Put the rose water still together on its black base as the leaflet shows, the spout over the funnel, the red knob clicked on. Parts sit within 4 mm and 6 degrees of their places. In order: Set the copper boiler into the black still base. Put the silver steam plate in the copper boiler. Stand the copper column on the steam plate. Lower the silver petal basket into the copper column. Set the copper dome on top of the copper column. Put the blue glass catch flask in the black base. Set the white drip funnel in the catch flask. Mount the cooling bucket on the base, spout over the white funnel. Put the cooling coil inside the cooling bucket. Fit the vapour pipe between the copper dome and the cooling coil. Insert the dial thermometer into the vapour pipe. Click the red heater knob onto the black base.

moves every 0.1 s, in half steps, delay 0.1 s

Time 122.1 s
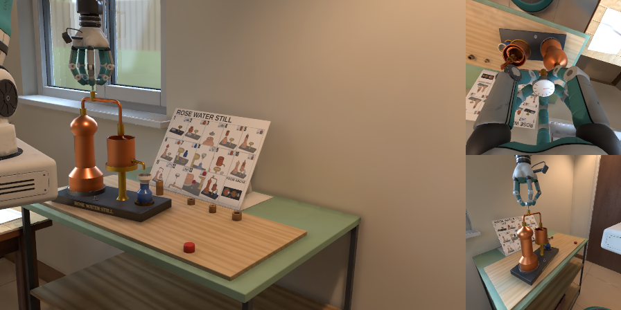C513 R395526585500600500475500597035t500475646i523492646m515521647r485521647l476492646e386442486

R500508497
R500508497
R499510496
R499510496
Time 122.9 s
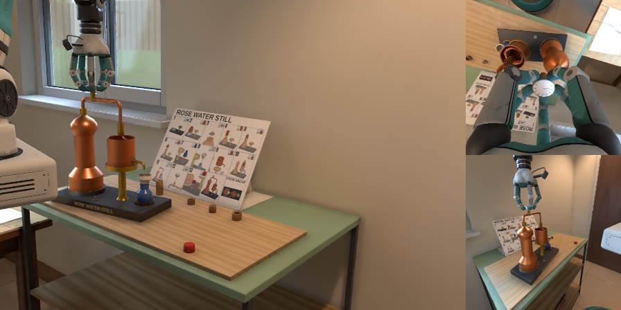C513 R395530585500600500475500597035t500475646i523492646m515521646r485521647l476492646e386442487

Rt500508497i489504495m493490495r508491495
Rt500509496i487504494m492489494r509489494l512503495
Rt500510496i486505493m491488493r509488493l513503494
Rt500505498i493502497m495494497r505494497l507502497
Rt500500499i500500501m500500501r500500501l500501500
Rt500499500i501500500m500501500r500501500l499500500
Rm501501500r500501500
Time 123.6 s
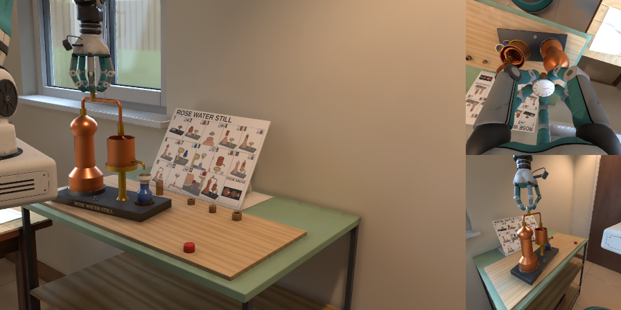C513 R395530585500600500475500597037t500474646i524492647m515521647r484522647l475492646e386442487

Rt500499500i501500499r500501499l499500500
Rt500499500m501501500r499501500
Rt500495500i505498500m503504500r497504500l495498500
Rt500492500i509497500m505507500r495506500l491497500
Rt500492500
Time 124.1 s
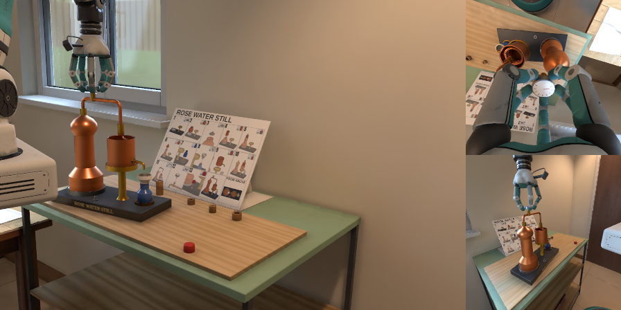C513 R395531585500600500475500597041t500472647i526491646m517523647r483524647l473491646e386442487

Rl495499501
Rl499500501
hold
R500492497
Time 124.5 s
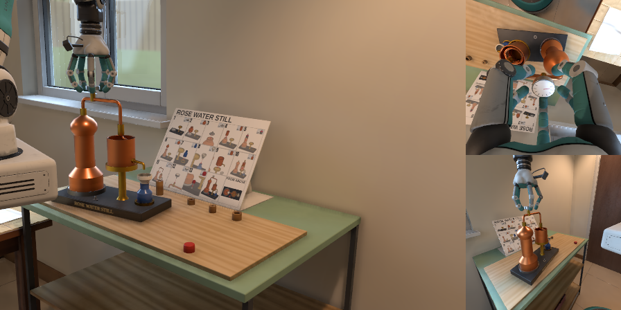C513 R395531585500600500475500597056t500464647i534489646m521529647r479529647l465489647e386442487

R500482497
R499474496
R499474496
R499480496
